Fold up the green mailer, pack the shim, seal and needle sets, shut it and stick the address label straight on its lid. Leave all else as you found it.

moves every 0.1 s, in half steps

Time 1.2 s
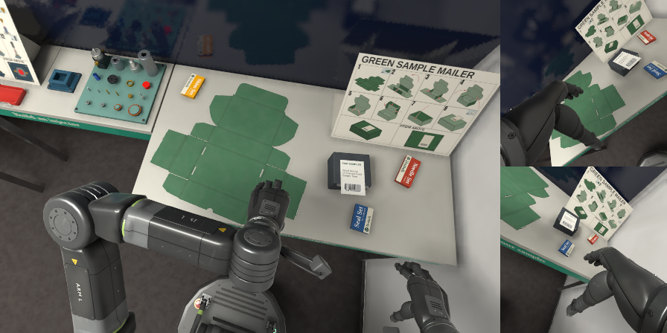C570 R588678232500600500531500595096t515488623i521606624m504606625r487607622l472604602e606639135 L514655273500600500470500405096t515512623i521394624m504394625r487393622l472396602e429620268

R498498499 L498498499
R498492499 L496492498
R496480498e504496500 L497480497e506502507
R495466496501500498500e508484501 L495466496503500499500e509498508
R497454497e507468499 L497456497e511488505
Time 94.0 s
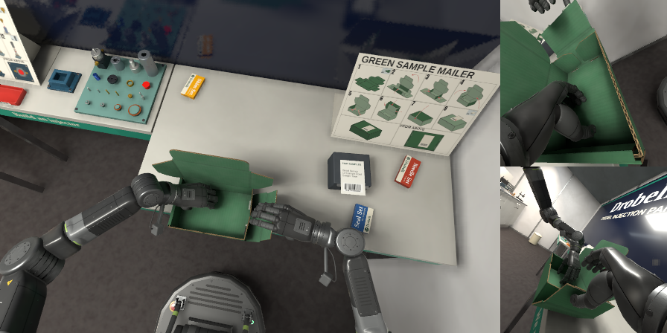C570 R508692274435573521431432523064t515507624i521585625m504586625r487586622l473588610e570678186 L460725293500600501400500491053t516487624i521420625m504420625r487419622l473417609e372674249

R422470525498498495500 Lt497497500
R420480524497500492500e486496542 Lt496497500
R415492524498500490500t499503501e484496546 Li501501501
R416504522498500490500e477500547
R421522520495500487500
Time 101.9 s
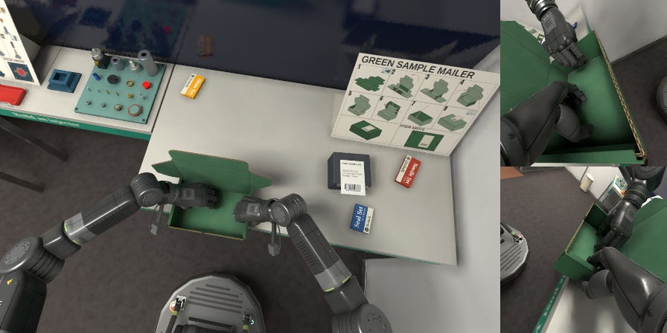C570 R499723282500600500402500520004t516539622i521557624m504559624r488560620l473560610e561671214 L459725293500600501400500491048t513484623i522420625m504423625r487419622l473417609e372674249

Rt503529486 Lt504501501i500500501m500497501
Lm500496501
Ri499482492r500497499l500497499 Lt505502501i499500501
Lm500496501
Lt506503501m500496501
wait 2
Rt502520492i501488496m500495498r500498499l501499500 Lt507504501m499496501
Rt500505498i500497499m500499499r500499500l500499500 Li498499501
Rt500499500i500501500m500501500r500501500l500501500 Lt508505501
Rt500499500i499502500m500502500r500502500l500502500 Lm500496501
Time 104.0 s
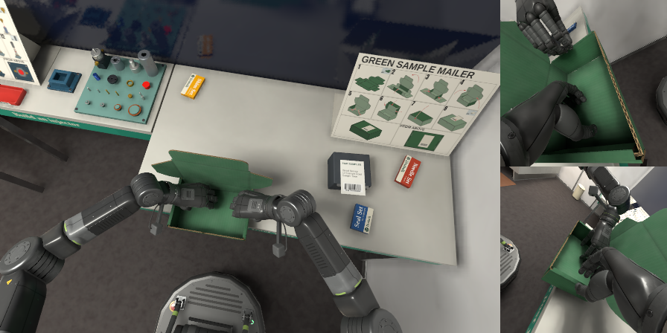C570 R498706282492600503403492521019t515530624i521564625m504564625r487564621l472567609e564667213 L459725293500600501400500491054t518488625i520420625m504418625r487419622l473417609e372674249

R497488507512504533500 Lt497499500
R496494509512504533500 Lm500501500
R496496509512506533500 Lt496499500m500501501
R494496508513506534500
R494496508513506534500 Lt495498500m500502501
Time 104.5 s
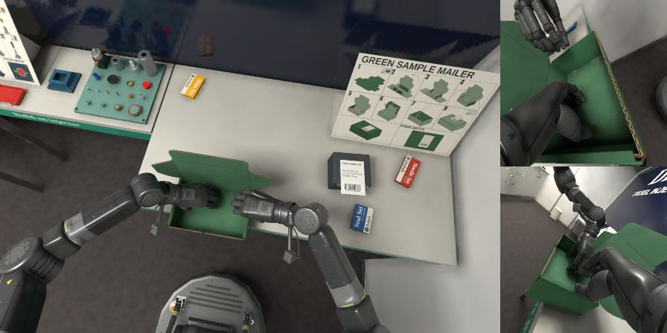C570 R496703284463591516411460522020t515529624i521564626m504564625r487565621l472567609e565674204 L459725293500600500400500491054t518488624i520420625m504418625r487419622l473417609e372674249

R494496508512504533500 Li501498501
R494498508512504533500 Lt494497500
R492498508512504533500e480536476 Lm500502501
R492498509513506534500e475536478 Lm500503501
R493498510514506532500 Lt493496500
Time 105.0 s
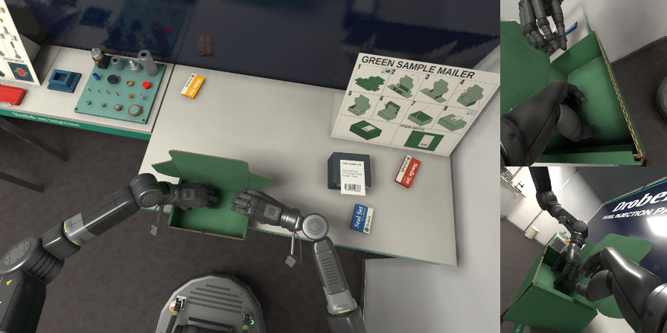C570 R493701287436570530432429519020t515529624i521564626m504564625r487565621l472567609e560684197 L459725293500600501400501490054t517488625i520420625m504418625r487419622l473417609e372674249

R494502508511504529500
R495516507507502518500 Lt492495500
R496526505501502507500 Li502497500
R498526504 Lt492495499m499504500
R498520504500500500500
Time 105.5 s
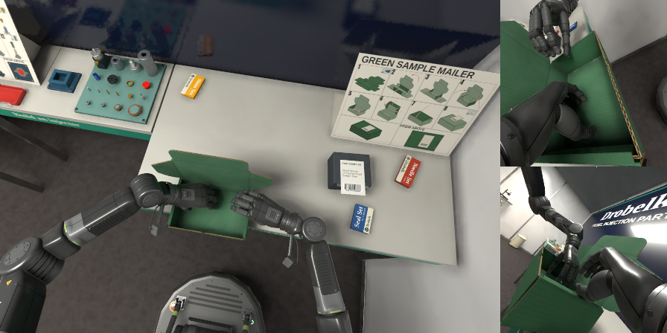C570 R492705287429561534441421517019t515530624i521564626m504564625r487565621l472567609e553691195 L459725292500600501400500490054t516488625i521419625m504418625r487419622l473417609e372674249

R498520504t500499500 Lt492494499
R498524504 Lt494495499m500504501
R498528504t500494501
R497532503t500490502 Lt498497500m501504501
R494536504t499487503 Lt500498500i500500501m501504501
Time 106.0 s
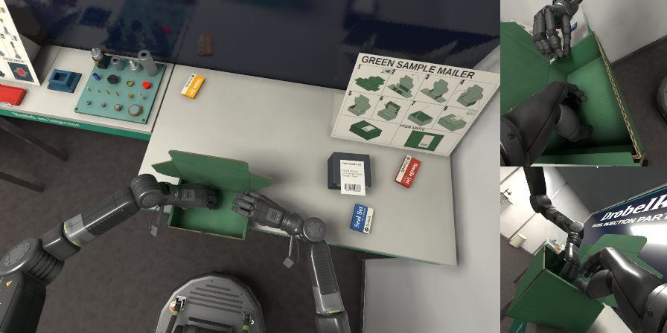C570 R493707287429561535441421516008t516541622i521564626m504564625r487565621l472567609e552691195 L459725292501600501400501491051t510485624i522419625m504419625r487419622l473417609e372674249

R494538504t499483503
Rt499479504 Lt502499500
Rt499473505 Lt503499500m501504500
Rt499469505 Li499500500
Rt499467505 Lt504500501
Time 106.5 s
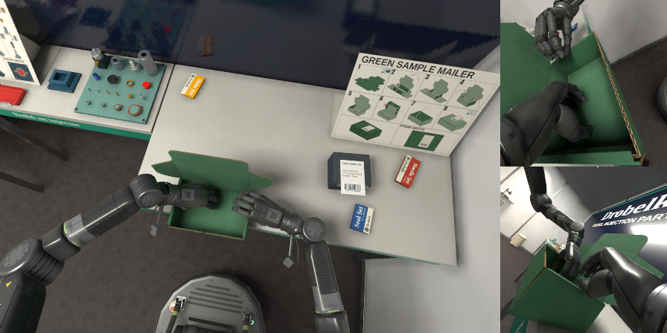C570 R493707287429561535440421516006t515543621i521564626m504564625r487565621l472567609e552691196 L459725293501600501400501491050t510485624i522419626m504420626r487419622l473417609e372674249

Rt499464504 Lt505500501
Rt500463504 Lt506501501m500503500
R499522502t500460503i500501500m500502500r500501500l500501500 Lt507501501i499501500
R509484500t500459502 Lt508502501
R528454497495502496500i500502500r500502500l500501500e541476487
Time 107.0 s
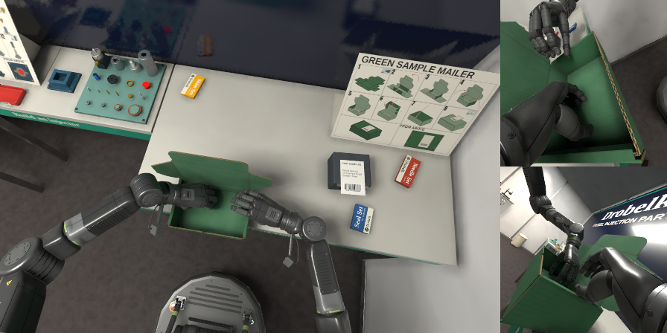C570 R493703287430562534439422517030t515521625i521565626m504566625r487566621l472568609e553691196 L459725293501600501400501492049t512484624i522418626m504422625r487419622l473417609e372674249

R559456491489506486500t501471499i500503500m500502500r500502500l500502500e565456481 Lt509503501i498502500m500502500
R579474484482508477500t500480498i500504500m500504500r500504500l500504500 Lm499500500
R582488483480508471500t500502500 Lt509504501i498502500
R577494484479508469500t500504501r500504500l500504500 Lm500498500
R574496485479508469500t499501500i500503500m500502500 Lt508503501
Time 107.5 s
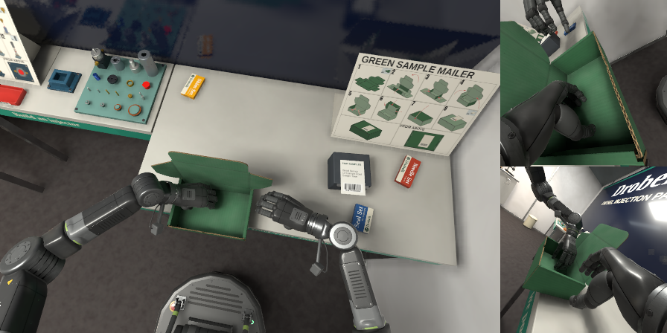C570 R512699283447580528427440532051t516504624i521569626m504570625r487570621l473572609e570677190 L460725293500600501400500492050t516486625i521420625m504423625r487419622l473417609e372674249

R574496495479510469500t499503500i500505500m500505500r500504500l500505500 Lm500497500
R565496515482510472500t499509500
R553494538484510478500t500513500i500505500m500506500r500505500l500505500 Lm500498500
R536490562486512481500t500507500i500499499m501501500 Lt502501500i500502500m500498500
R523488578489512484500t501507500i500497499e484474567 Lt501500500
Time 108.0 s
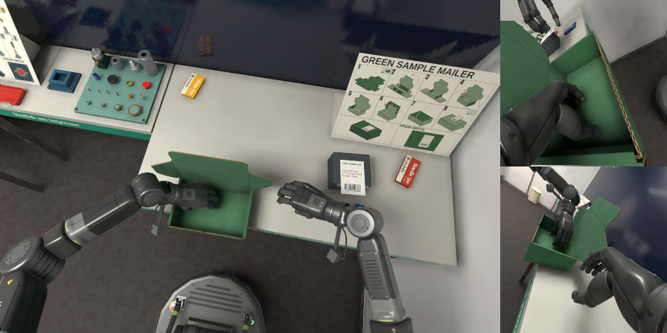C570 R529698288469593517419464547047t515514624i521575625m504576625r487577621l473579610e575667196 L460725293500600501400500492053t519488625i520419625m504420625r487419622l473417609e372673249

R517490582493512486500t500503500i500499500m501500500r500502500l500502500
R499490576495510487500t500500499i500505500m500504500r500503500l500503500 Lt499499500m500499501
R453494552495506491500t500497500i500508501m500505500r500503500l500503500
R423496521t500498500i500506500 Lt498499500
R443500475501500498500t500497500i500504500m500503500r500503500l500503500 Lt497498500i500502501
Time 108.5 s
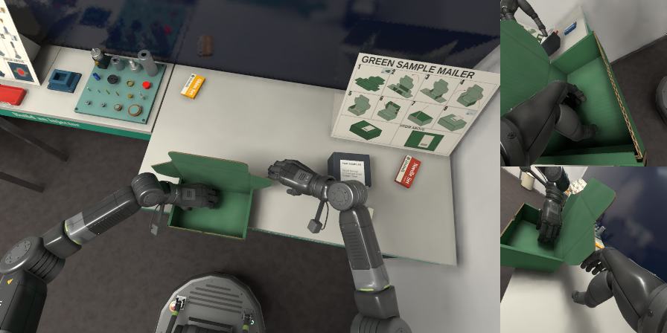C570 R522696303478597514420474554051t515514624i521580625m504580625r487580621l473583610e568663211 L460725293500600500400500491054t519488625i521419625m504419625r487419622l473417609e372674249

R474500439501496498500t500497500i500503500m500503500 Lt496498500
R487502425500494500500t500496500i500504500m500503500r500503500l500503500 Lt495498500
R479502428499494502500i501504500m500503500r500503500e532496446
R464502438t500497500i501504500m500503500r500504500l500503500 Lt494497500
R452500451500496500500t500497500i502504500m500503500l500503500
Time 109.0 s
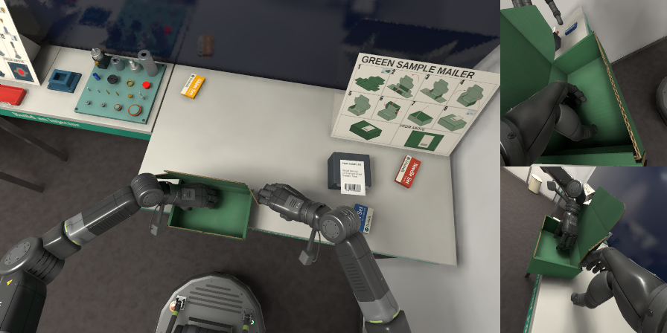C570 R515696285478597514418474552061t515509624i520586625m504584625r487585621l473588609e575663198 L460725293500600500400501491054t518488625i520420626m504419625r487419622l473417609e372674249

R445502467t500496500i502505500m500504500r501503500l500503499 Lt493496499i501502500
R443502481r501503500 Lt493496499
R445502496t500496500i502505500m500503500r500504500l500503499 Lt493496499
R455500502i501503500m500503500 Lt494497500
R476500505i499500500m500503500r500501500
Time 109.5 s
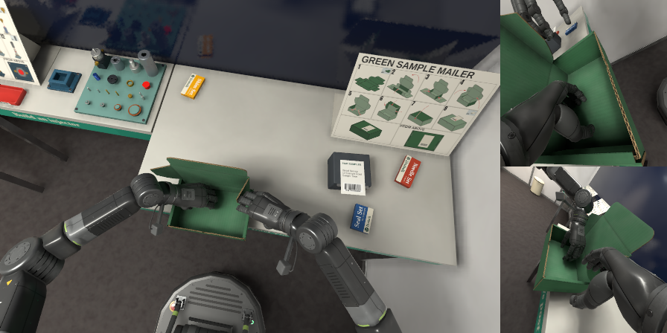C570 R503696281478597514418474551070t515504624i522591625m504588625r487590621l473591609e574665199 L459725293501600501400501491051t514486624i521419625m504419625r487419622l473417609e372674249

R499498497500502500500t500498500i499500500m500505500r500502500l499503499 Lm500500501
R531492479500506500500t500498500m500506500
R554486460500510500500t500497500i500502500m500507500r500503500l500503499 Lt497499500
R564484454500514500500t500497500m500506500r500503500
R555486459498512499500 Lt499499500
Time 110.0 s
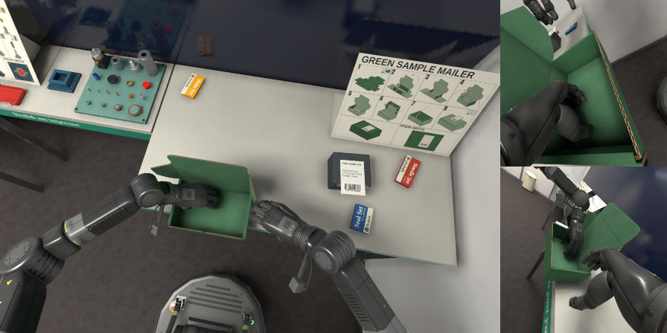C570 R512694273479596516422474556077t515501624i521592625m504595625r487593621l472594607e581661188 L460725293500600501400501491051t512485624i521420625m504420625r487419622l473417609e372674249

R530492476498506499500m500499500r500501500
Lt501500501i501503501
hold
Rm500499500 Lt502500501
R500500504m500499500
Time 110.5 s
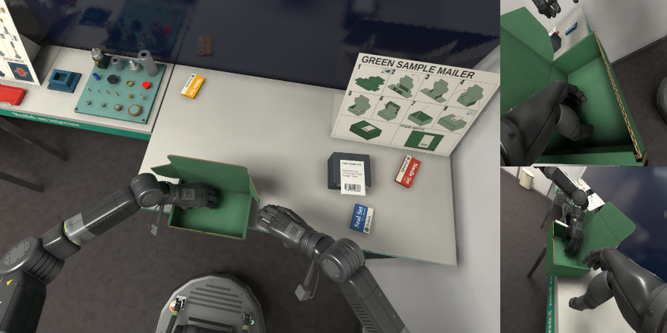C570 R516693270480597516423474559078t515500624i521593625m504594625r487594621l473595607e583658183 L459725293501600501400501491050t513485624i521420626m504420626r487419622l473417609e372674249

R498500504 L489530495t502501501i500503500
R482504496495510496500 L489500491498502505500t503501500
R460508487491524492500 L489454486498506505500
R444508482490532489500 L492410488499510502500i500502499e482458521
R440508478488534488500i500501500 L495384487500510500500i500499500
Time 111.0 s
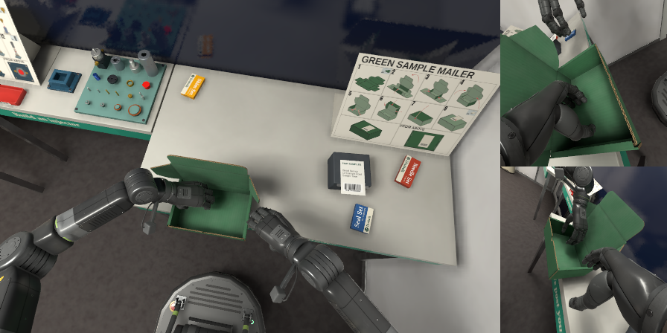C570 R508695267488599512433483573078t515500624i521593625m504594625r487594621l473595607e582659186 L458713291498600500400498496050t515486625i521423625m504419626r487419622l473417609e370669251

R438508486487536490500 L489392484501506498500t500503500i500495500m500498500r500498500l500498500
R435506500489536491500t500499500m500501500r500501500l500501500 L482402486500500496500t500501500i500498500m500500499r500500499l500499500
R430506515491536492500i500501500 L476424490501494494500t500505500i500494500m500496499r500495500l500496500
R423506527490536493500 L472442490502490490500t500501500i500499500m500500499r500499500l500499500
R420504537489536495500t500499500i500502500m500501500r500501500l499502499 L471452492500488489500t500506500i500494500m500494500r500494500l500495500
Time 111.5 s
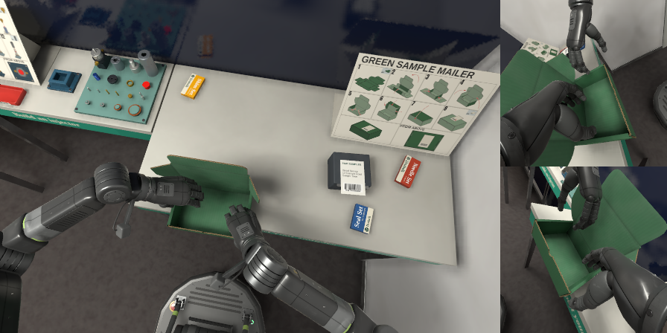C570 R492697269497600504457495590080t515499624i521594625m504594625r487595621l473594607e568671203 L454693288503600502400503494058t515490625i521417626m504417625r487416622l472414609e362661252

R420504539489536495500e403524593 L469454491500488489500t500501500i500499500m500499500r500499500l500498500
R426504540489536495500t500499500m500502500r500502500 L472456490500488489500t500506500i500494500m500494500r500494500l501498500
R431504542489536495500t500499500m500501500 L472456490500488489500t500502500i500498500m500499500r500499500l500499500
R436506546491536496500r500501500 L475454491501488487500t500507500i500493500m500493500r500494500l500495498
R442508549492536499500 L476454494502488486500t500502500i500498500m500498500r500499500l500498499
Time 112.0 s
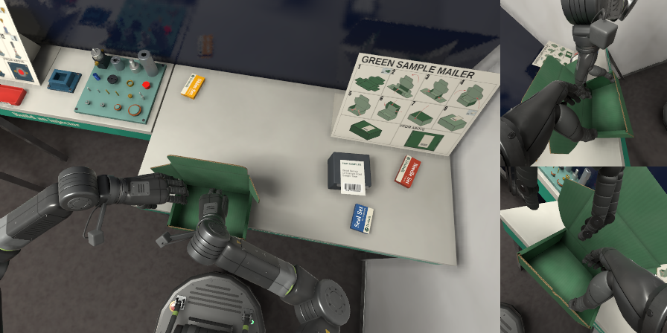C570 R471699283500600493493507600083t515498624i521596625m504596625r487596621l473594608e542676225 L446680286515599503403516481071t515496625i521410626m504410625r487410622l473409609e351658246

R457532544492530499500 L479452497503488484500t500506500i500494500m500493500r500493500l500494498
R474562539494520499500 L485452500505490483500t500502500i500498500m500498500r500497500l499496498
R491588525498510499500 L490452502505492478500t500507500i499493500m500493500r500492500l499493497
R500600511e495530476 L495450507506494476500t500502500i499498500m500498500r500498500l499496498
R504588502502500501500e501526477 L498448510508494473500t500507500i500494500m500493500r500494500l499491496
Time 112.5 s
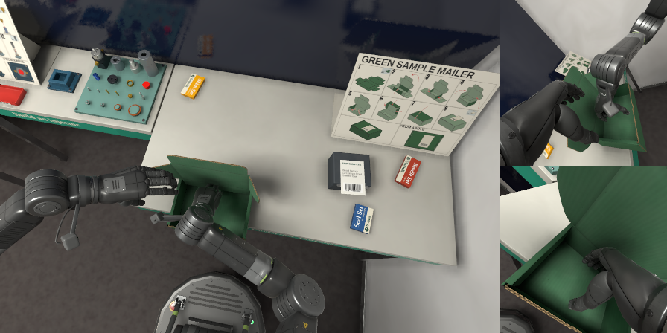C570 R466719290500599489507511599083t515498624i521596625m504596625r487596621l473594608e529680227 L443666288534594510410535475083t515502625i521404626m504404625r487403622l473407608e344656240

R505560498e504520482 L503448514508494471500t500504500i500497500m500498500r500498500l499494497
R503536497 L504450517509496469500t500507499i500493499m500493500r500493500l499491496
R501526498 L505450519510496467500t500502500i500498500m500497500r500497500l499496498e493510486
R502526495 L510460537509496469500t500505499i500495499m500493500r500494500l499493497e507516499
Rm501503501 L516476559507498475500i500497499
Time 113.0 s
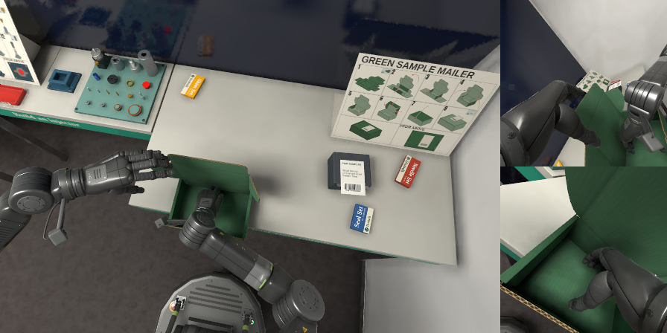C570 R466724290500600493507507600082t515498624i521595625m503594624r487596621l473594608e529683224 L445653295558579519425561475096t515510624i521396625m504395625r487395622l472398604e342659237

R503524497i500501500 L525504572503500484500
Ri500501500 L534526572
Ri500502500m502504501 L540544554
L543550532
Ri500504499m502506501 L544552519502498501500
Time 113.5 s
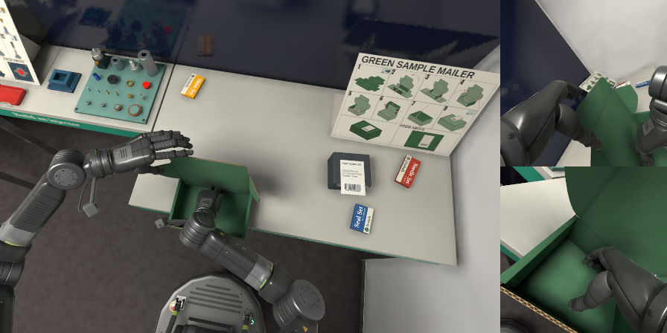C570 R466724291499600494507506600081t515498624i521594626m504594625r487596621l473594607e529683224 L453661308562576519428565476096t515512623i521394624m504393625r487393622l472396602e355667244

L544552515
Rm501505502 L530538511
Ri501504500m501504502 L515516506
hold
Ri500499500l500503499
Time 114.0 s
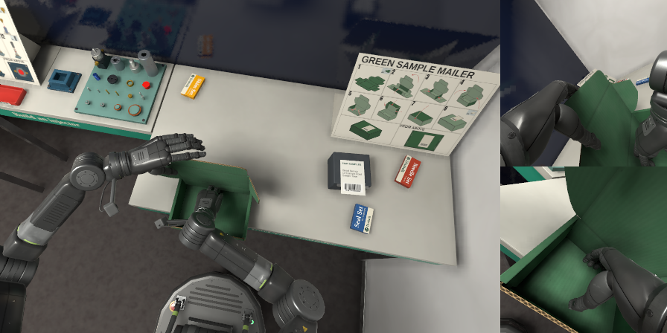C570 R466725291500600494507506600084t515498624i521598625m504596624r487596621l473594607e529683224 L459668310562576520428565476096t515512623i521394624m504393625r487393622l472396602e360671245

Ri500498500
Ri500498500m501504503
Li500501500
Rm501505503 L504502506
hold
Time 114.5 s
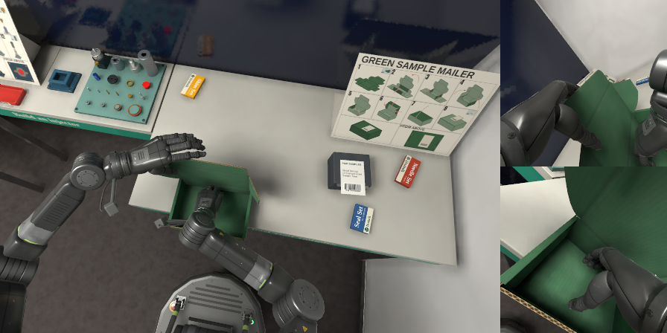C570 R466724291500600494507506600083t515498624i521596625m504595625r487596621l473597606e529683224 L460669310562576520428565476096t515512623i521395624m504393625r487393622l472396602e360671245

Rm500506502 Li500499500
hold
hold
Rm500507502
L502502501501506498500
L502502501506518496500
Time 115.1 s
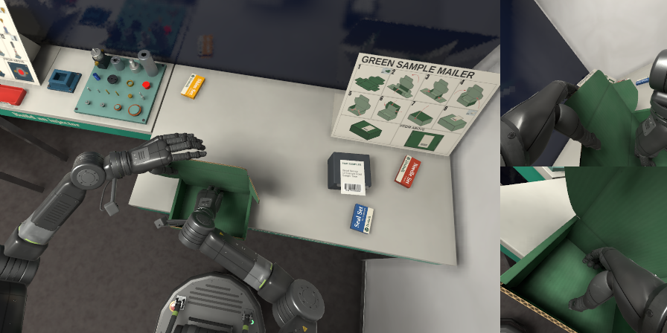C570 R466724291500600494507506600083t515498624i521596625m504595625r487596621l473597606e529683224 L460669310562576520428565477096t515512623i521394624m504393625r487393622l472396602e361671245

L503504499511528494500
Rm500507502 L502504496512532492500
L501506494514532493500
Rm500508502 L501508494518532493500i501501501
L499510493522526490500
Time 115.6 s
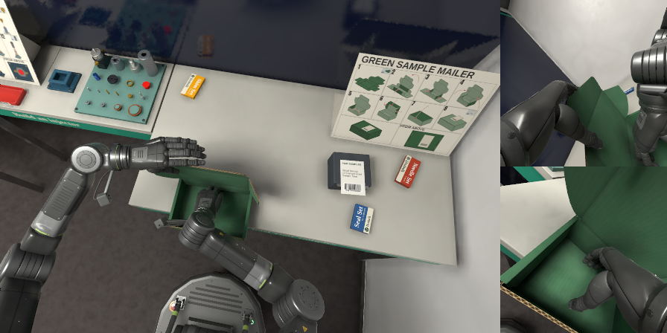C570 R466724291500600494507506600083t515498624i521596625m504595625r487596621l473597606e529683224 L460669308571569510430571506096t519513623i520393624m504393625r487393622l472396602e369675247

L498514490527520488500t495499500i501502501e512514492
L497520488533514490500t492499500
L496524489536508492500t490498500i502503501
L498530490537504495500t488499500i502505502
L500534491538500497500t488500499i503505502
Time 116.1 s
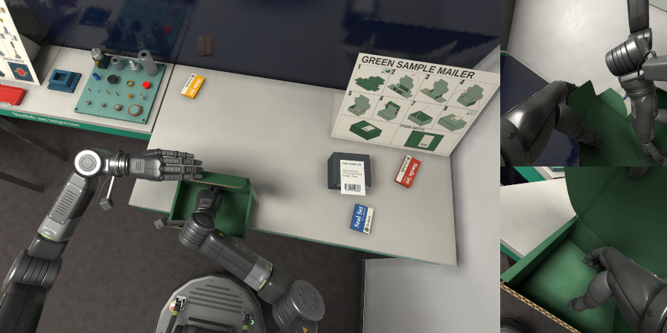C570 R466724290500600494507506600083t515498624i521596625m504596626r487596621l473597606e529683224 L459672304578560518437572531096t521511624i520392623m504393625r487393622l472396602e370680243

Rm501507501 L503540493538496499500t488501499i503505502
L505546493536490503500t489502498i503505502
L509546495533484506500t490504498i503505502
L513542499530480511500t493505498
L514538502526476516500t495506497i504504501
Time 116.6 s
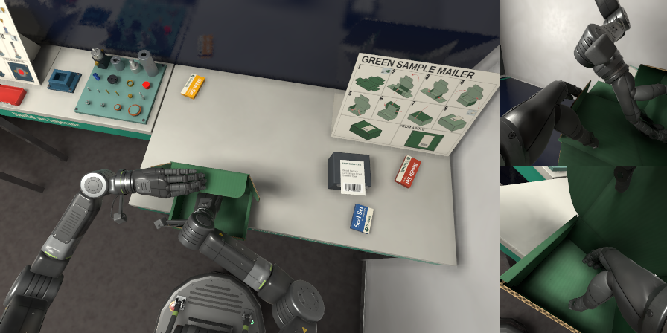C570 R466724290500600494507506600084t515498624i521596625m504596625r487596621l473597606e529683224 L459680302574552542433560545096t511509624i520395624m504393625r487393622l472396602e367687233

L514532504522474520500t498506498
L512524503516478518500t500505498i503502501e476496490
Lt502503499e484494497
L497504503498496505500t505499501m500501500
L476498500483496508500t505497502i501503501
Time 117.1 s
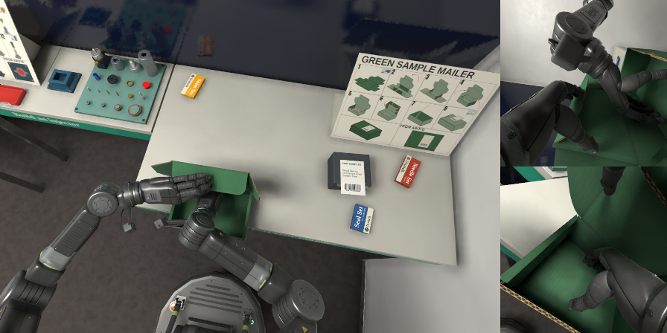C570 R466724291500600494507506600083t515498624i521596625m504596625r487596621l473597606e529683224 L460685302560553560420545539096t511515621i523395624m504394625r487394622l472396602e363687231

L458494497471496511500t504497502i500503501
L450492495465498511500
R504524495 L450492495465498511500i499505501r500501500
Rm500507501 L451492498464498513500t500499500i499505501
L452492499464498513500i498504501m500501500l500501501
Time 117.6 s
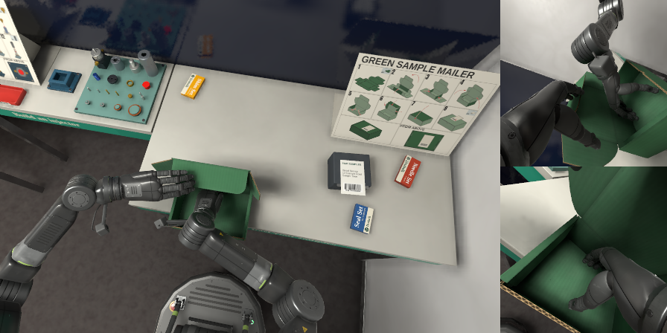C570 R466724290500600494507506600084t515498624i521596625m504596625r487596621l473597606e529683224 L447684300552574542415546524096t515511623i522399625m504392625r487394622l472396602e353678233

L453494497465498511500i499499500
Rm500506502 L453494497465498511500i499497500m501506501r500501500
L453494497464498513500
L451496498464498513500t500499501m500507501
L444500499465496511500m500507501
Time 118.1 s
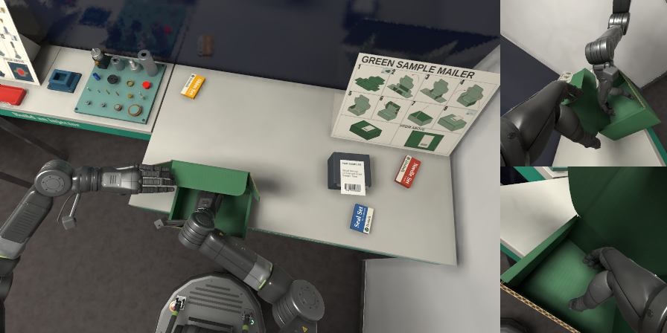C570 R466724291500600494507506600083t515498624i521596625m504596625r487596621l473597606e529683224 L434682297543589516410543508096t515511623i521398625m505393625r487395622l472397603e348669235

L433506503468494508500t500498501i500499500m500509500r500503500l500501501
L419518510478492499500m500503500r500502500
L410530517488490493500t500497501i500501500r500503500l500502501e467492466
L412540527496486489500i500501500m500498500
L435542544500484491500t500496500i500504500m500501500r500504500
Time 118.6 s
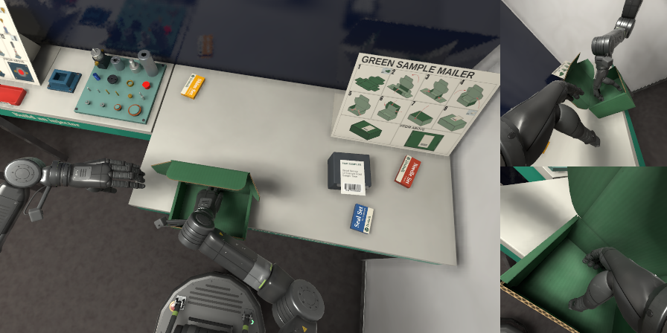C570 R466724291500600494507506600083t515498624i521596625m504596625r487596621l473597606e529683224 L414687299544590504410544494094t515508624i521399625m504400625r487398622l472399604e340666229

L477544567500482496500t500494502i500503501m500502500r500503500l500502501
L514544587500482500500t500501500i500501500m500501500r500501500l500498499
Rm501506502 L538540593500482500500t500498500i500502500r500502500l500501500
L555532574500484500500t500488502i500506501m500503500l501503502
L578518532501490503500t501471502i500514502m500508500r500502500
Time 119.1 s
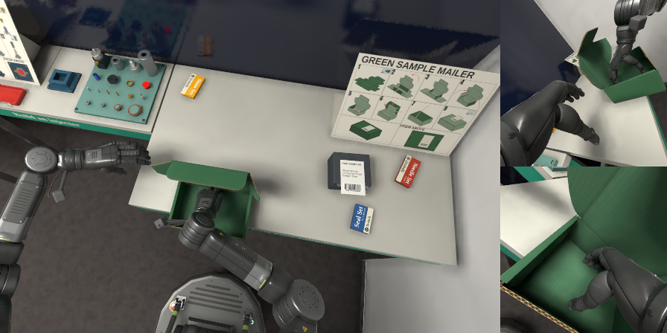C570 R466724291500600494507506600083t515498624i521596625m504596625r487596621l473597606e529683224 L412698318547588510415548479088t515505625i521403626m504401625r487402622l472400604e353672238

Rm500507502 L581506500t502461499i500519502m500511500e516508507
L552500492502498501500t500512497i500496498m500499500l500498499
Lt499525498i500488498m500496500l499500500
Rm500507502 Lt499511498i500503498m500510500r500516500l500515504
Lt500499498i500506499m500508500r500511500l500510504
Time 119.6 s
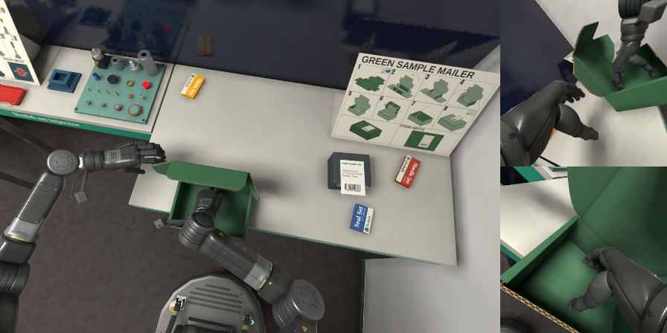C570 R466724291500600494507506600083t515498624i521596625m504596625r487596621l473597606e529683224 L425700319545588512415547477077t515498626i521406626m504406626r487403622l472402606e355673239

L500500489t500501498i500500499m499500500r500501500l501503501
Rm501508502 L495500461500502500500t500511499i500489500m500489500r500489500l500493498
L491500435500506500500
L495500426500506500500l500496499
L508500427498506499500l500497499
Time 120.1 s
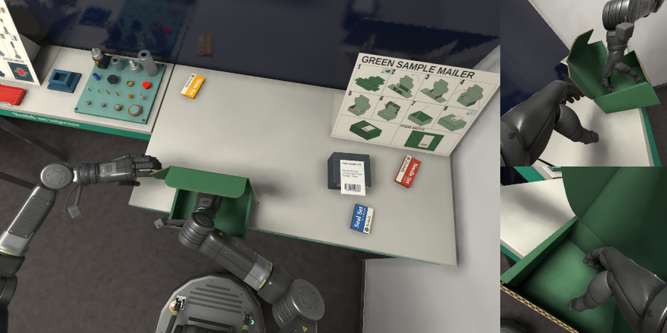C570 R466724291500600494507506600083t515498624i521596625m504596625r487596621l473597606e529683224 L423700307545588512414547479083t515502625i520404626m504404626r487404622l472405607e347674231

L523500433
L537500444498504499500i502499500
L547500457i503499499
L552502470500502500500
L551502483i502498499
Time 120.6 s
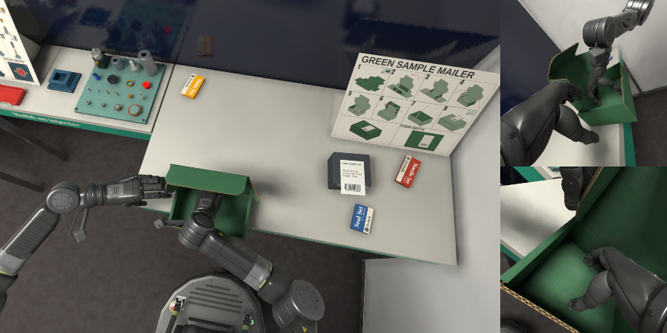C570 R466724291500600494507506600083t515498624i521596625m504596626r487596621l473597606e529683224 L432700293546588510414547481083t515502625i522404625m504405626r487403622l472403606e343675225

L542500494i500499500e511502514
Rm501508501 L523500501i499500500
L496496498500498500500m500498499
L464492488500494500500
Rm500508501 L437486479499488502500
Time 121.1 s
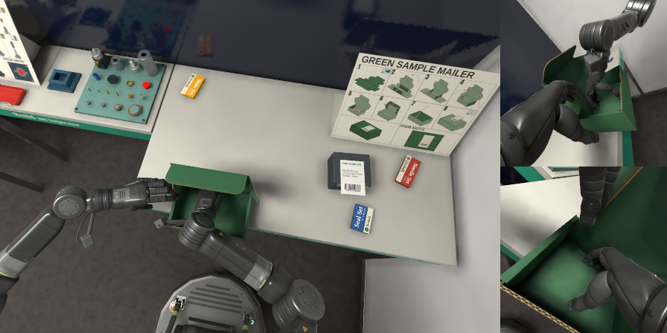C570 R466724291500600494507506600083t515498624i521596625m504596625r487596621l473597606e529683224 L435699291546588511414547480083t515502625i521404625m504405625r487403622l472403606e342673224

L430484476499486502500
L441486481500488500500
L469492491
Lm500501501
hold
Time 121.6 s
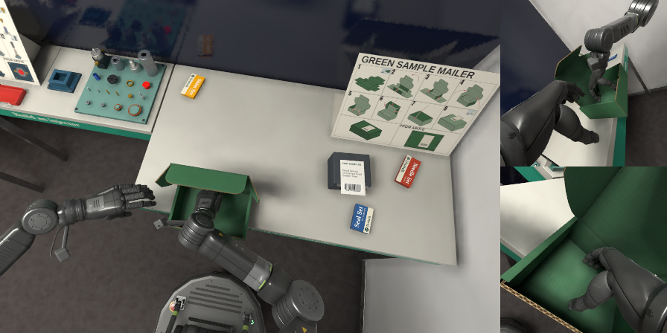C570 R466724290500600494507506600084t515498624i521596625m504597625r487596621l473597606e529683224 L421696286545588515416547472084t515502625i521404625m504403625r487403622l472403606e332666215

hold
hold
R510524526 L459494493
R516522557m501507501 L418490484t500501500i500501501m500499500
R521522572 L399488482498500504500t500500499m500500499
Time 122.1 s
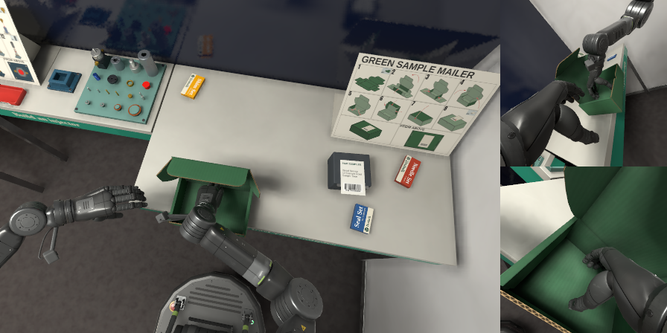C570 R466724296500600494506506600082t515498624i521596625m505593625r487596621l473597606e527681226 L413695284545588515416547472084t515503625i521404625m504404626r487403622l472403606e328661210

R520520574m500511501 L401486487497498507500t500501500m500499500r500501500e459422458
R524520574m500512501 L404480495494498515500t500495501i500503500m500501500
R524520574m499513501 L407478498491498520500t500499500i500500499
R523518571 L408478501490498522500e483436484
R521518566m498514501 L410478500490498524500i500499500e492478479
